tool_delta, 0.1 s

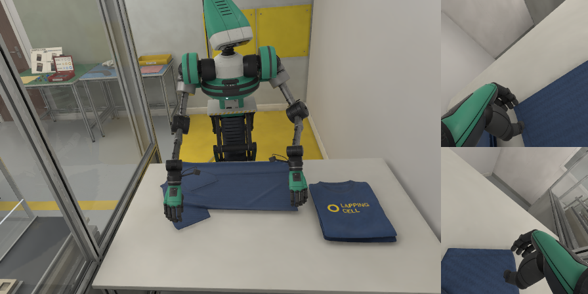R -257 927 943, 1 100 0, -8 0 -100, 41, tips 15 19 124, 21 75 125, 4 75 125, -12 75 122, -28 77 110. L 250 932 996, 0 100 0, 7 0 100, 34, tips 15 -22 124, 21 -72 125, 4 -72 125, -12 -72 122, -28 -74 109. Base. Camera 977, -4 53 85, 100 8 0

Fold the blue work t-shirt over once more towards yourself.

R501501511500500500501t500500500i500500500m500500500r500501500l500501500 L502497511500500500501t500500500i500500500m500500500r500500500l500500500 B500500500
